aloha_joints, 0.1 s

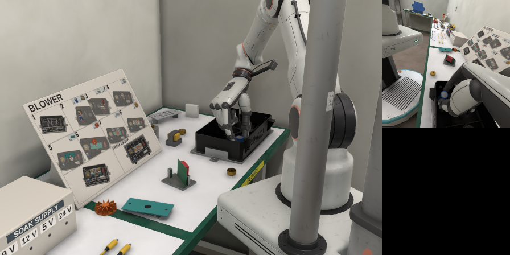R joints 25 44 84 -10 106 -155, 510 -133 66, -33 -2 -94, -8 100 0, 12, tips 22 43 177, 22 89 179, 9 64 89, -15 61 79, -32 60 72. Torso joints 505. Camera -547 705 632, 79 -49 -37, -53 -85 0
[0.429, 0.760, 1.468, -0.179, 1.854, -2.704, 0.09, 0.022, 0.043, 0.177, 0.022, 0.089, 0.179, 0.009, 0.064, 0.089, -0.015, 0.061, 0.079, -0.032, 0.060, 0.072, 0.505]

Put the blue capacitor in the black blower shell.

[0.429, 0.731, 1.466, -0.198, 1.893, -2.711, 0.14, 0.022, 0.036, 0.176, 0.022, 0.096, 0.178, 0.009, 0.062, 0.093, -0.015, 0.059, 0.082, -0.031, 0.058, 0.075, 0.505]
